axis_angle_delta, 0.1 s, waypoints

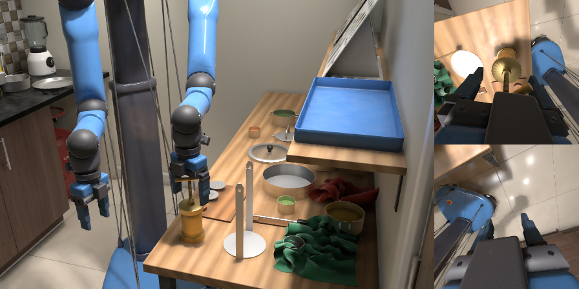R 399 -332 104, 0 0 -100, 47 -88 0, 59. L 491 -86 144, 0 0 -100, -95 -31 0, 94. Base. Camera 1388 -537 740, -78 47 -41, 53 85 -2

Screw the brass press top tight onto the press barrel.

right position: 0.0 0.0 0.0; rotation: 0.47 -0.30 0.83 0.5
left position: 0.0 0.0 -1.2; rotation: 0.00 0.00 1.00 36.7; gripper: 9.4
base: 0.0 0.1 0.0
